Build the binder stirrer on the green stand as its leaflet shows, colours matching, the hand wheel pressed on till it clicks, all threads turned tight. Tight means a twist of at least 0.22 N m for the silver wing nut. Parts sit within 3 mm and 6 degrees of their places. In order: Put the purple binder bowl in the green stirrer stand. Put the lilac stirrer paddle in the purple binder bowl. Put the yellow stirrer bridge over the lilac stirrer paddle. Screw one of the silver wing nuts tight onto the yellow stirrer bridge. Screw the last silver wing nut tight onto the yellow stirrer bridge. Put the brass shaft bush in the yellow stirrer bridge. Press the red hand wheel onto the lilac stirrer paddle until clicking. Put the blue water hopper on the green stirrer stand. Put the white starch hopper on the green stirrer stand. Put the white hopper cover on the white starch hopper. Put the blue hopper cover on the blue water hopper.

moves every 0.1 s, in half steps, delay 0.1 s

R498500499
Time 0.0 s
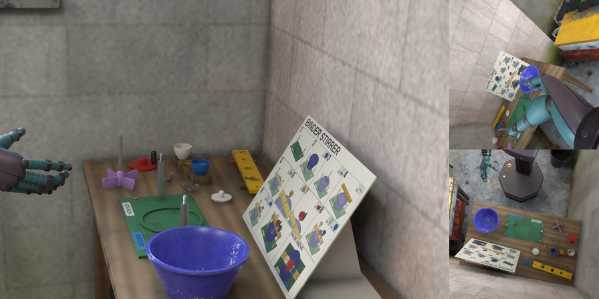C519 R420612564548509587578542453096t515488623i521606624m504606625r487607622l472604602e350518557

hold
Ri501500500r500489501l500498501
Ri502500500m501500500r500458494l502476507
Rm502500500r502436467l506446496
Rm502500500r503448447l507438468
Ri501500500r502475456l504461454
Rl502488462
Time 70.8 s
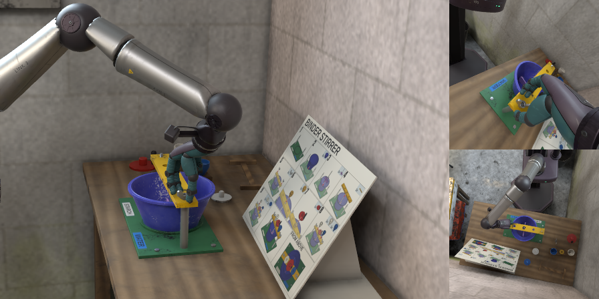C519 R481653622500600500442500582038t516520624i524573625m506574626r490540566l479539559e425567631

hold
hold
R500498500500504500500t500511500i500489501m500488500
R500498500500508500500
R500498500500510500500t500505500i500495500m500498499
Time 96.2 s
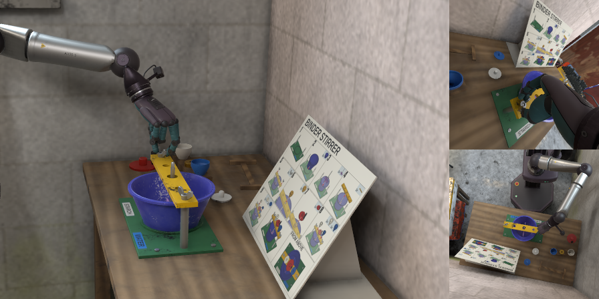C519 R465652692501600501580500441015t505531623i523559624m509564626r490542557l478541552e353591708

R497502492498528504500t511506500
R495502491498528504500t511505500
R495502491499528502500t511504500r500500501l500500501
R495502491499528502500i500501501m497496499r500499502
R495502491499528502500t512503501l500499502
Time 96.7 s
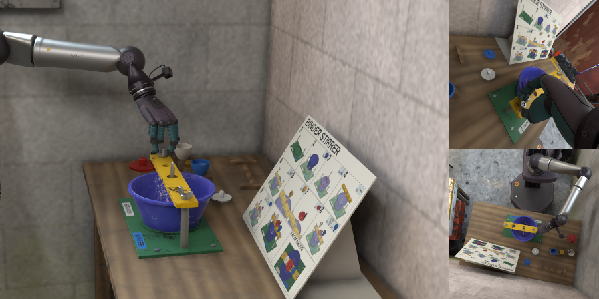C519 R465652692501600501569500427015t503531623i523560625m509564626r490542560l479541554e355597710

R495502491498528504500r500499502
R495502491498528504500t513502501m497497499r500500502l501499502
R499498497500494500500
Rr500500502l500500502
R496498498l500500501
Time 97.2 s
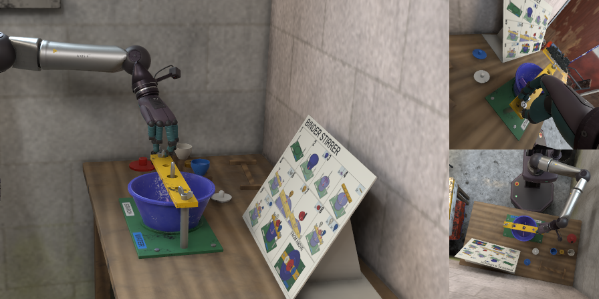C519 R466652692502600501562500422017t502531623i523561626m508564626r490541563l479539557e356597710

hold
hold
R496498498499482502500t512502501i500501500m499498499
R496496498500466500500t512497501i500506500m499502499r500500501l500500501
R496496498500468500500t511492501i500510500m499507499r500500502l500500502
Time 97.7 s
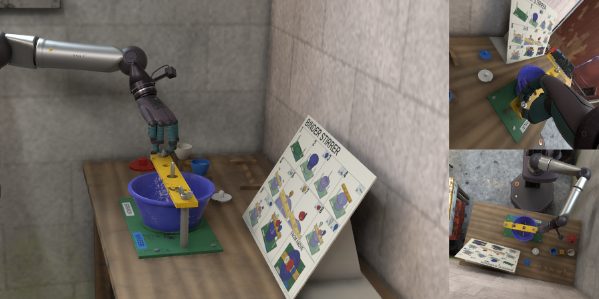C519 R466652692502600501570500428017t504531623i523561626m508564626r490541564l479539557e354594710

Rt510490501i500511500m499508500
Rt509492501m499507500
Rt508495500m499505500
Rt507498500m499501500
hold
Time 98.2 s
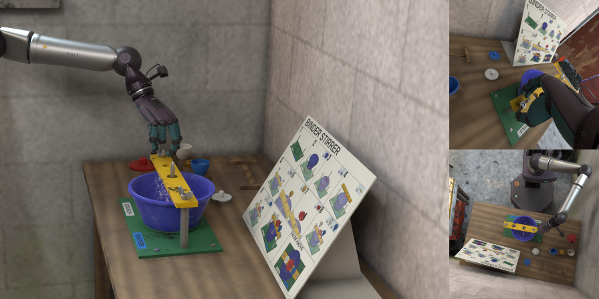C519 R465652692502600501577500436039t516519624i523573626m506574625r490541566l478539559e353592709

Rt499501500m500499500
Rt497502500
R498498495
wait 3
R500482496t498495500i500506500m500506500e500500500
R499466497502498501500t498494500e499492497
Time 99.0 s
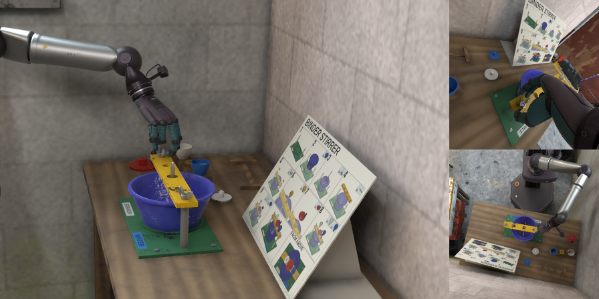C519 R465652692502600501577500436039t516519624i523573626m506573625r490541566l478539559e353592709

R502464505504496497500t498494500e495486496
R504474520507490495500t500498500e492482494
R511494541515482487500e486480491
R518508560523472485500e486474489
R522522578531462482500
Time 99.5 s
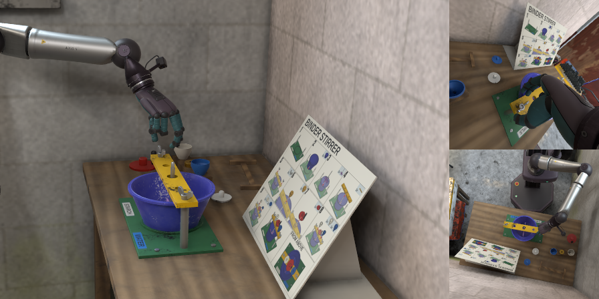C519 R467647696505600507581500442050t514514624i523579626m506579625r490541566l478539559e351588707

R527530591536454482500
R531538600532450484500
R533540605523446489500
R534542608509444495500e578466478
R534542612496442500500
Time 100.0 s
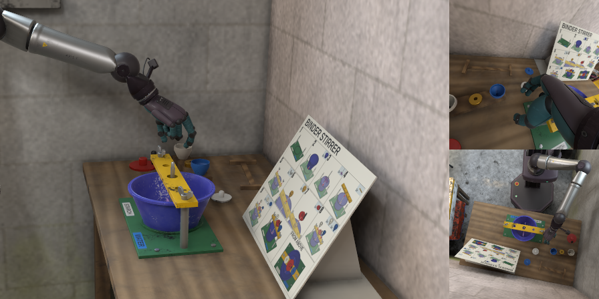C519 R473655718508595530596500473050t515514624i523579626m506579625r490541566l478539559e360576701

R535546611479444501500
R532550607468446502500
R528554594461452499500
R520558579462460497500
R512556553471470495500
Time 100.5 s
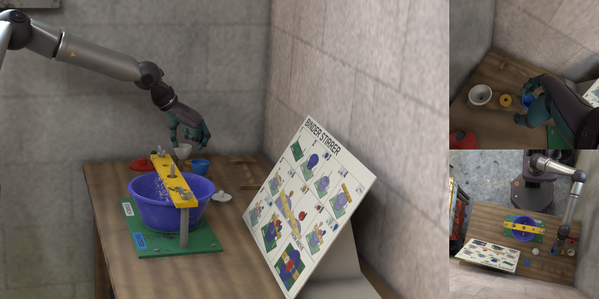C519 R480665740498599512599501512050t515514624i523579626m506579625r490541566l478539559e373589706

R506548529480480495500
R504530511490490497500
hold
hold
hold
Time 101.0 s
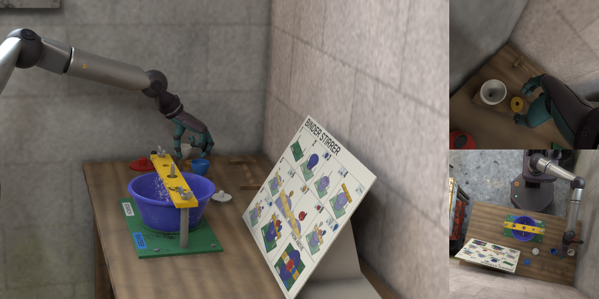C519 R481673745499600500597501524050t515514624i523579626m506579625r490541566l478539559e375595707

hold
R498510499501500498500e497516505
R497520501
R497528501
R498524499
R499516497
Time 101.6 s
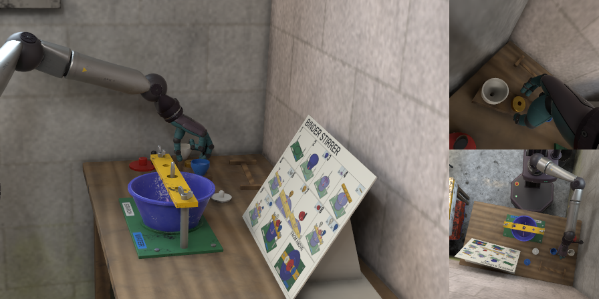C519 R481677746500600500597500524050t515514624i523579626m506579625r490541566l478539559e375598708

hold
hold
hold
R499498497t500506500i500495500m500495500
R499500497
Ri500495500m500495500
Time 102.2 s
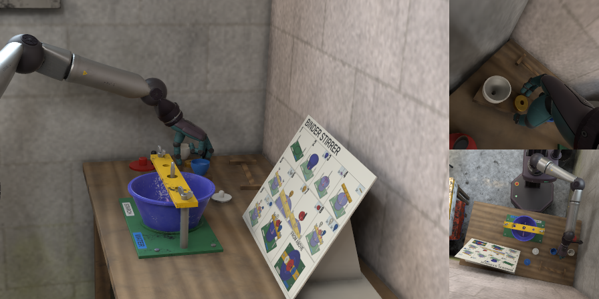C519 R481678746500600500597500524045t515516624i523577626m506577625r490541566l478539559e375599708

Rt500504500i500494500m500495500
Rt500504500i500494500m500495500
Rt500504500i500494500m500495500
Rt500504500i500494500m500495500
Ri500498499m500498499
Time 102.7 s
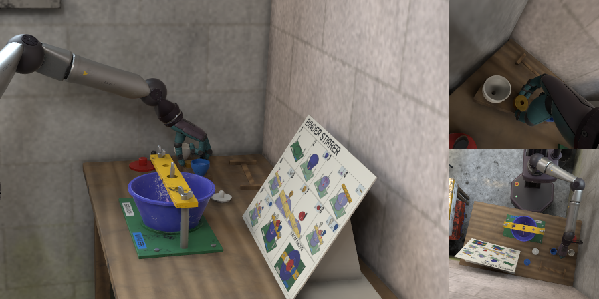C519 R481679746500600500597500524033t515521625i523569626m506570626r490541566l478539559e375599708

Rt501510497i500495498m500496498r500500498l500500498
Rt502517496i499493498m500494497r500500497l501500497
R499486497t502518495i499492498m500493497
R499462497i499491498m500492498r499500497l501501497
R498434486r499500497
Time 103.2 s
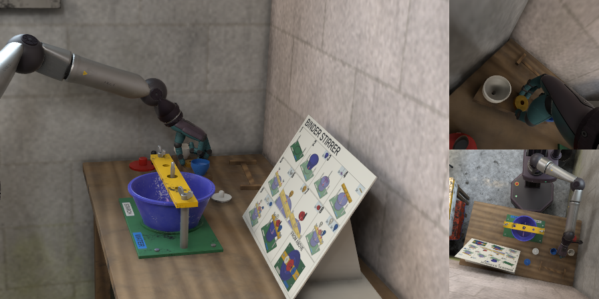C519 R481677746500600500597500524030t515523624i524568625m506569625r490541562l479539556e375598708

R495412464l500500498
R491406436r500501497l500500498e479426479
R490410411e479414470
R489422390r500501497l500501498e483412463
R490434379500498500500e489408454
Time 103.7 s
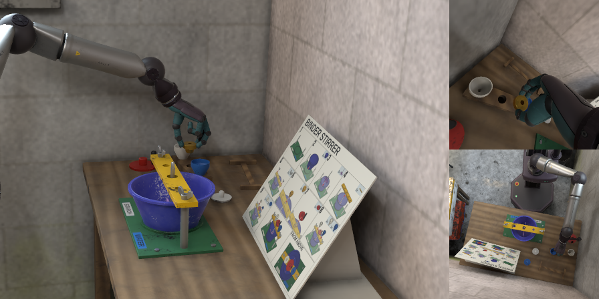C519 R480659733500600500597500523030t515524624i524568625m506569625r490542558l478540553e371582703

R486446373e491412449
R487452371r500501498l500501498
R486458369
R487460367
R487464367
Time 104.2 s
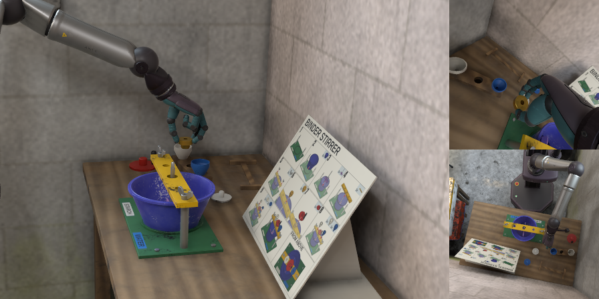C519 R478649705500600501597499524030t515524624i524568625m506569625r490542556l478542551e371562690

R485464366499498502500e506434429
R487464367e506440427
R485466366
R486468369
R487470371
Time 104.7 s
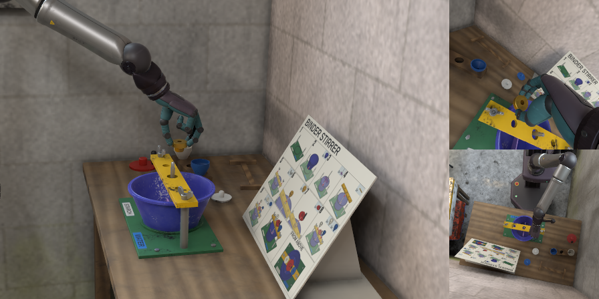C519 R475642677500600500597500525030t515524624i524568625m506569625r490542556l478542551e372548673

R489474386
R490480402e504474451
R491492427
R494504453
R497510474
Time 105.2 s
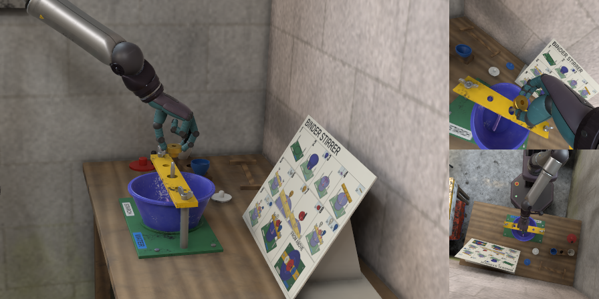C519 R473639658500600500597500525030t515524624i524568625m506569625r490542556l478542551e373542662

R499506488
hold
hold
hold
R498500499496500498500
R497500501495500496500
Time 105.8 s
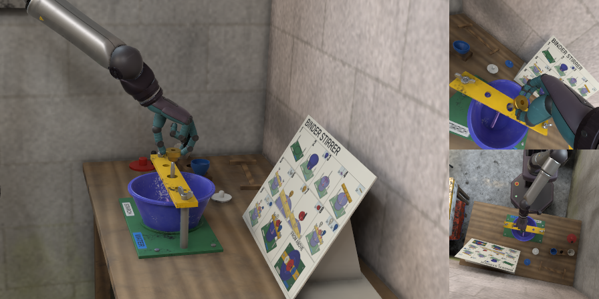C519 R473640656500600500597500525030t515524624i524568625m506569625r490542556l478542551e374542661

R496506503495500496500
R497514501
R496524498
R498530495
R498534495
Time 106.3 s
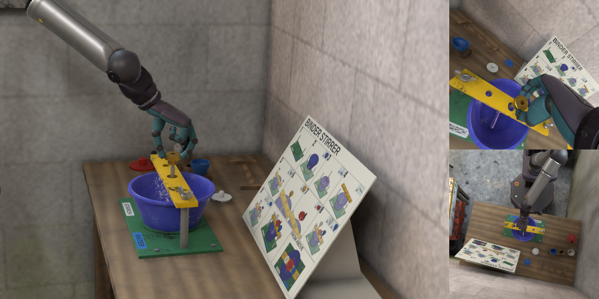C519 R473644657502600498597499525030t515524624i524568625m506569625r490542556l478542551e375542661

R498536495t502516497i498490498m500491497r500501500
R499536497
R499534497
R499530497
R497524496
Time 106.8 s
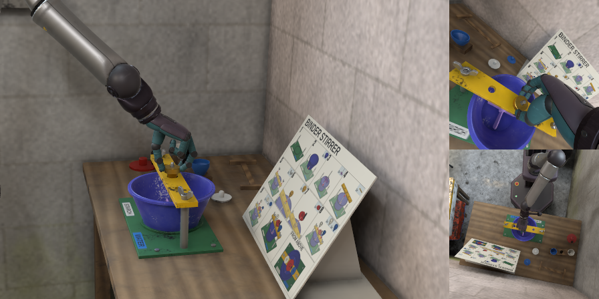C519 R473652657502600498597499525030t515523624i524568626m507569625r490543556l478542551e380543660

R497514496
hold
hold
R498502499
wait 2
Rt501509499i499495499m500496499
R498500499t500501500i500500501m500499500
R498498499t500498500i500502500m500502500
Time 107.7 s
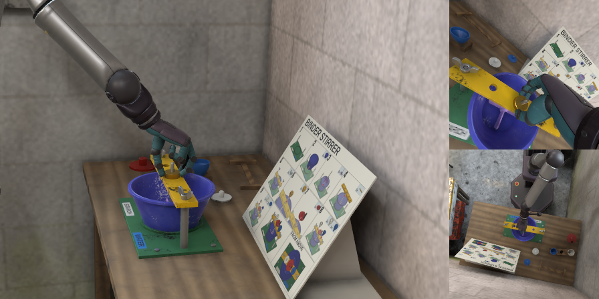C519 R473653656502600498597499525031t515522625i524568626m507569625r490543556l478542551e382544660

Rt500496500i500504500m500504500
Rt500490499i500512499m500511499r500499502l500499501
Rt500489500i500516499m500513500r500500504l501498505
Rt500493500i500511500m500509500r500499505l500499504
R499498497t500498500i500503500m500503500r500497505l501498504
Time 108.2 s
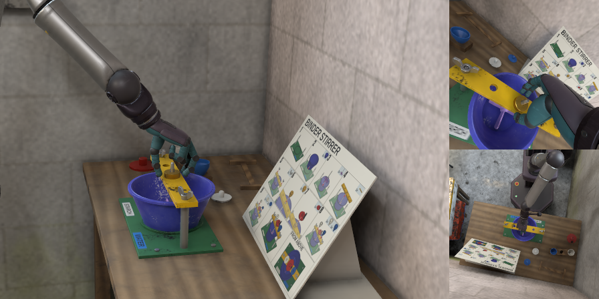C519 R473653657502600498597499525054t515512624i524582625m507581625r490543559l478540553e381544660

Rr500497504l500499504
R499498497r500498503l501499504
R498488499t500506500i500490500m500495500r500500504l500500503
R498468499502498501500i500495500
R495454511508494502500i500495500m500495500l500500501
